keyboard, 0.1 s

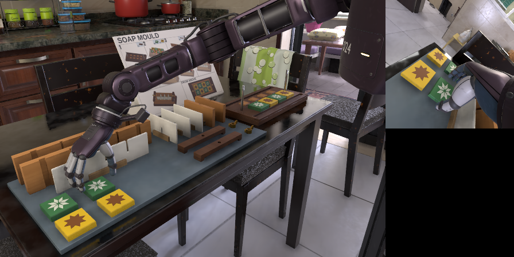R -206 362 536, 3 100 -3, -68 0 -73, 62, tips 13 2 105, 18 77 105, 3 77 105, -10 77 102, -22 75 92. Base. Camera 1166, 0 42 91, 100 1 0

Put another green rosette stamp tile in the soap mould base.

> f6 x6 thumb 0 4 0 index 0 -4 0 middle 0 -4 0 ring 0 -6 0 little 0 -6 1
